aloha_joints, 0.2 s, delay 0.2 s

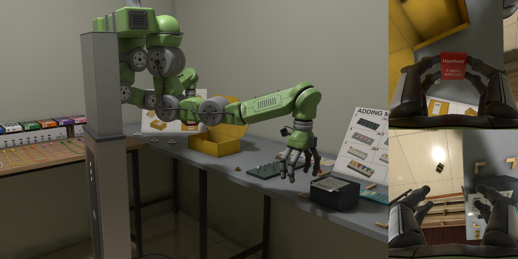R joints 53 8 69 32 55 -141 -3, 379 -589 117, -1 2 -100, 100 9 0, 88, tips 18 -52 147, 18 52 147, -18 52 147, -18 -52 147. L joints 17 -32 92 55 66 -154 37, 432 304 126, 0 -1 -100, -98 20 0, 44, tips 18 30 146, 18 -30 146, -18 -30 146, -18 30 146. Torso joints 690. Base. Camera -419 -1403 510, 44 87 -22, 89 -46 -1
[0.303, -0.557, 1.609, 0.957, 1.152, -2.694, 0.642, 0.35, 0.018, 0.030, 0.146, 0.018, -0.030, 0.146, -0.018, -0.030, 0.146, -0.018, 0.030, 0.146, 0.924, 0.134, 1.205, 0.557, 0.965, -2.466, -0.055, 0.70, 0.018, -0.052, 0.147, 0.018, 0.052, 0.147, -0.018, 0.052, 0.147, -0.018, -0.052, 0.147, 0.690, 0.000, 0.000, 0.000]

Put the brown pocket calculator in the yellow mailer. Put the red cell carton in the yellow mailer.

[0.303, -0.558, 1.609, 0.957, 1.152, -2.696, 0.641, 0.24, 0.018, 0.014, 0.142, 0.018, -0.006, 0.139, -0.018, -0.006, 0.139, -0.018, 0.006, 0.139, 1.044, 0.520, 0.869, 0.420, 0.819, -2.273, -0.085, 0.70, 0.018, -0.053, 0.147, 0.018, 0.052, 0.147, -0.018, 0.053, 0.147, -0.018, -0.053, 0.147, 0.690, 0.000, 0.000, 0.000]
